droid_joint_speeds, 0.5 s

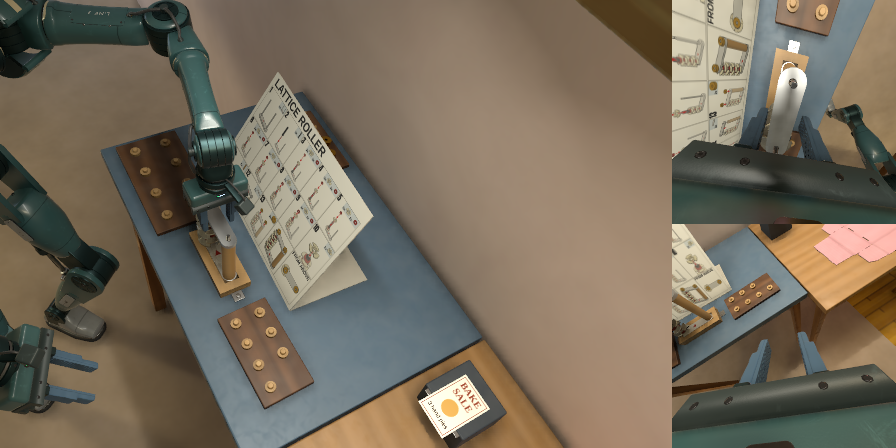R joints 117 67 -121 112 -96 37 19, 540 -256 217, 61 35 -71, 50 -87 0, 39. L joints 97 26 -99 76 -83 86 11, 546 136 161, -1 1 -100, -61 -79 0, 44. Torso joints 384. Base. Camera 904 -462 1131, -12 58 -81, 92 37 13

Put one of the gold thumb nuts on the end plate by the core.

[0.00, 0.00, 0.00, 0.00, 0.00, 0.00, 0.01, 0.65, 0.10, 0.09, 0.06, 0.08, 0.05, 0.08, 0.02, 0.60, 0.000, 0.000, 0.000, 0.000]
